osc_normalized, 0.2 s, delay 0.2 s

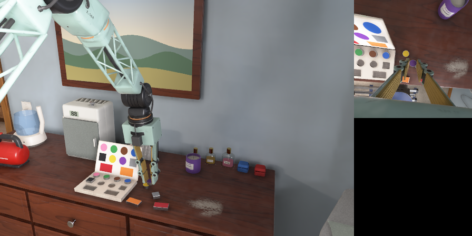R 898 -70 74, 10 -8 -99, 0 -100 8, 26. Camera 13 -477 660, 89 30 -33, 32 -95 1

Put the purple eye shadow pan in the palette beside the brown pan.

[-0.058, 0.283, -0.016, -0.024, -0.027, -0.005, 0.79]
